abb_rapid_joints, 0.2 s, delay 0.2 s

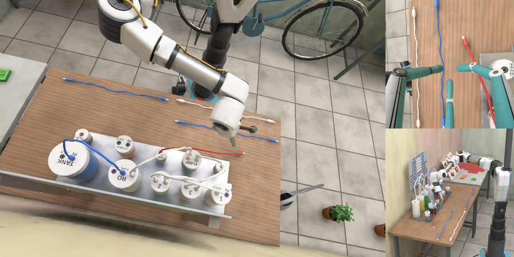R joints 99 41 -107 105 110 -62 109, 545 -71 150, -13 35 -93, 59 -73 -35, 30, tips 0 -21 199, 19 11 199, -18 10 200. Torso joints 369. Base. Camera 808 -358 909, -36 17 -92, 13 98 13
MoveAbsJ [98.6,40.6,-107.3,104.8,109.5,-62.3,109.0], vmax, fine, tool0;
g_MoveTo 29.8;
Set_thumb [0.0,-21.1,199.1];
Set_index [18.9,11.0,199.4];
Set_middle [-18.0,10.5,199.9];
Set_torso [368.6];
Set_base [0.0,0.0,0.0];

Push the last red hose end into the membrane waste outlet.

MoveAbsJ [92.5,38.7,-107.8,102.5,107.2,-46.2,124.3], vmax, fine, tool0;
g_MoveTo 30.0;
Set_thumb [0.0,-20.4,199.2];
Set_index [18.9,11.1,199.4];
Set_middle [-17.6,10.1,199.7];
Set_base [0.1,0.0,0.0];
